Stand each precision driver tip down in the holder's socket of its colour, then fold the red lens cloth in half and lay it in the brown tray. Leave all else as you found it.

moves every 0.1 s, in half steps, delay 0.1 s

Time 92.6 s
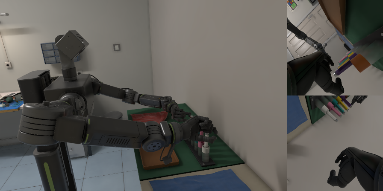C519 R549580382590504458542498591013t514522591i514557592m506537563r492534555l482533550e431551361 L546608475584504447553505584025t513487591i513434592m505463562r492466553l482467548e465606570

L474486582481442532500r500500502
L482492581478438535500
L488496585476438536500
L494500589477436538500
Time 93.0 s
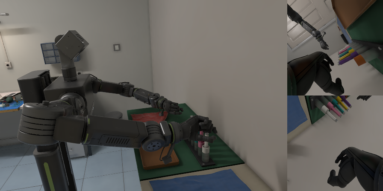C519 R548580382590504458543498591013t514522591i514557592m506537563r492534555l482533550e431551360 L542606489595516475522522595025t513487591i513434592m505463562r492466555l482467550e462595583

L495502593474438537500
L499504596472438537500e484466530
L500506600470438538500
L503508601469440539500
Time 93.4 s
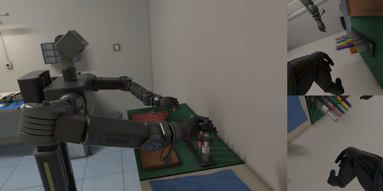C519 R548580382590504458543498591013t514522591i514557592m506537563r492534555l482533550e431551360 L542608505594535504482537591025t513487591i513434592m505463562r492466555l482467550e459589589

L504508604467442540500
L507510610465444541500
L507514616463446541500e475482528
L509518622461448542500e470480532
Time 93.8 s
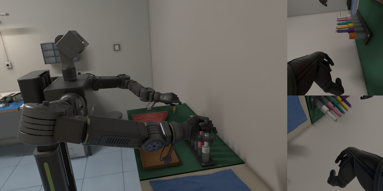C519 R549580382590504458543498590013t514522591i514557592m506537563r492534555l482533550e431551360 L542610522578558523446544572025t513487591i513434592m505463562r492466555l482467550e455587593

L512522629460452545500e468474533
L512524634458456545500
L512530640458460550500
L512536644457464553500
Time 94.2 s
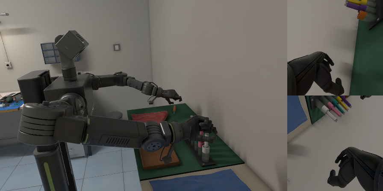C519 R549580382590504458543498591013t514522591i514557592m506537563r492534555l482533550e431551360 L544615543554580525420540544025t513487591i513434592m505463562r492466555l482467550e449583599

L512542644458470556500
L512548644461476557500
L511554632464484554500
L510560617471490549500
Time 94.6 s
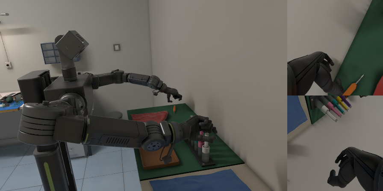C519 R548580382590504458543499591013t514522591i514557592m506537563r492534555l482533550e431551360 L545623566522597512404519522025t513487591i513434592m505463562r492466555l482467550e447580601

L506558588479494537500
L502554558487498525500
L500540530
hold
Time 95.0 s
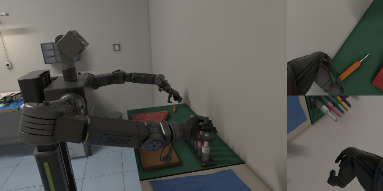C519 R549580382590504458543499590013t514522591i514557592m506537563r492534555l482533550e431551361 L546633580501600500402501518025t513487591i513434592m505463562r492466555l482467550e449582599

hold
hold
hold
hold
hold
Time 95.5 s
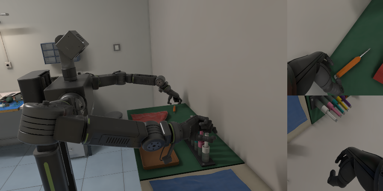C519 R549580382590504458543499590013t514522591i514557592m506537563r492534555l482533550e431551361 L546635581500600500402500518025t513487591i513434592m505463562r492466555l482467550e450583599

L497498499
L499498498
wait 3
L497512499t500497500i500504500e501500497
L497526499t501495500i501505500e507504495
L498538496t501496500i501505500
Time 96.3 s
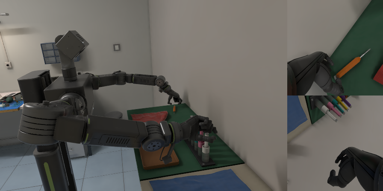C519 R548580382590504458543499590013t514522591i514557592m506537563r492534555l482533550e431551360 L546636581500600500402500518023t513486591i513436592m505463562r492466555l482467550e450583598

L498540496i501505500
L499528498i500505500
Lt500499500i500505500
Lt500497500i500505500
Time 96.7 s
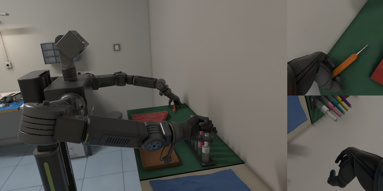C519 R549580382590504458543499590013t514522591i514557592m506537563r492534555l482533550e431551361 L546641580500600500402500518017t514482591i514442592m505463562r492466555l482467550e451584598

Lt500496500i500505500
Lt501496500i501505500
Lt501496500i501505500
Lt500496500i500505500
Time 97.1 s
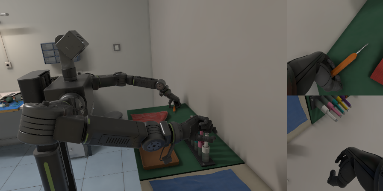C519 R548580382590504458543499590013t514522591i514557592m506537563r492534555l482533550e431551360 L546642580500600500402500518010t514478591i515447591m505463562r492466555l482467550e451585598

Li500505500
Li500503500
Lt500499499i500502499
Lt501496498i501504498m500500497r500500498l500500498
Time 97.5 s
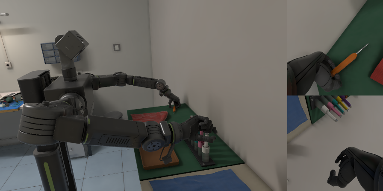C519 R548580382590504458543499590013t514522591i514557592m506537563r492534555l482533550e431551360 L546641580500600500402500518007t514476591i515450592m505463562r492466555l482467550e451585598

Lt501495497i501505497l501500498
L497490499t501494498i501506498r500500497
L496472495501502497500i501506498m500500497l501499498
L495448478504508490500r500500498
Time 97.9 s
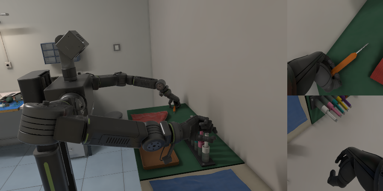C519 R549580382590504458543499590013t514522591i514557592m506537563r492534555l482533550e431551361 L546641580500600500402500518005t515475590i515451591m506463559r492466553l483467548e450584598

L494424455509518481500t500495498m500500497r500500498l500500498
L491410426516528470500m500500497r500500498l500500498
L487404401522538459500
L484406383525544451500m500500498r500500498l500500498
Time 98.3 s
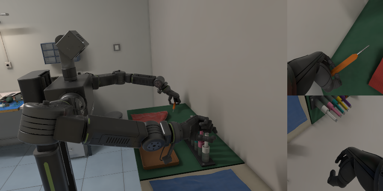C519 R548580382590504458543499590013t514522591i514557592m506537563r492534555l482533550e431551361 L546630573512599506405510528005t515475590i515451591m506463556r492466550l482467546e447580601

L483412371526548448500e489484509
L483420364525550446500i501506497m500499498r500499498l500499498
L482426362525550446500
L482430362527550445500
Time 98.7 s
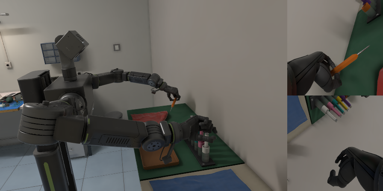C519 R548580382590504458543498590013t514522591i514557592m506537563r492534555l482533550e431551361 L544615552542590513422529555005t515475590i515451591m506462554r492466548l482466544e446579601

L484434362527550445500
L485438364526552444500r499499499l500499500
L487442365526552444500
L489448368526552444500
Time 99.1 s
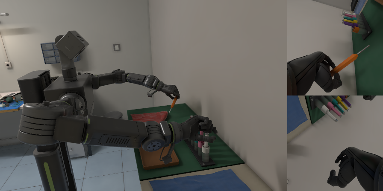C519 R548580382590504457543499590013t514522591i514557592m506537563r492534555l482533550e431551361 L543604529571570510451538579005t515475590i515451591m506462553r492465547l482465543e451581598

L491450369527550445500
L493456373527550445500
L497458378527550445500
L502464384528552443500
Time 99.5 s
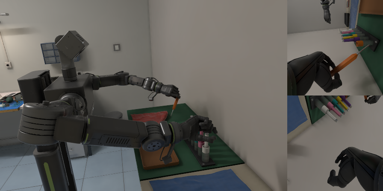C519 R549580382590504457543499590013t514522591i514557592m506537563r492534555l482533550e431551361 L543595508589545496488534593005t515475590i515451591m506462553r491465547l482465543e459583591

L506468389528552443500
L512474398526550444500
L517482406525548446500
L522494424522542454500
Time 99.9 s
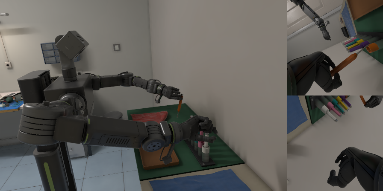C519 R549580382590504457543499590013t514522591i514557592m506537563r492534555l482533550e431551361 L545589489595517474523517596005t515475590i515451591m506462553r491465547l482465543e467582581

L527504445517530467500
L523510467511518480500
hold
hold
